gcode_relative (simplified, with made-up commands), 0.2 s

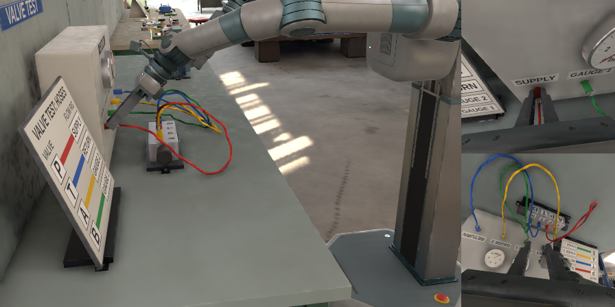R 695 15 247, 67 22 -70, -31 95 0, 36. L 932 154 128, 70 0 -71, 0 -100 0, 15. Base. Camera 807 1399 526, -14 -92 -38, -99 16 -2

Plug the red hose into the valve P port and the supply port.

T1 G91 G1 X1.7 Y0.1 Z-1.1
T2 G91 G1 X-10.8 Y0.2 Z-0.1 A-0.1 B1.2 C0.0 S0.0
M100 (base) 0.9 0.0 -0.1
